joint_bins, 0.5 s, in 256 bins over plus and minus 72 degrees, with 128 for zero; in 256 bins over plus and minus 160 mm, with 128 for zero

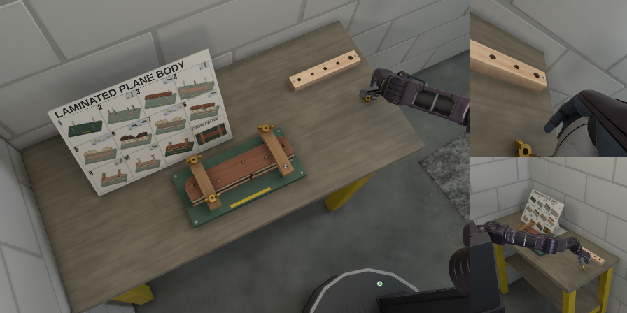R joints 98 130 -123 78 48 -49 81, -4 -712 58, 0 0 -100, -31 -95 0, 19, tips 12 17 104, 13 61 105, 6 37 62, -8 34 55, -18 32 50. Torso joints 725. Base. Camera 529 -175 1177, -8 -34 -94, -98 19 1

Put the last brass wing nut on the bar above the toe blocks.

131 127 125 125 128 130 128 61 128 128 128 128 128 128 128 128 128 128 128 128 128 128 128 128 128 128 128
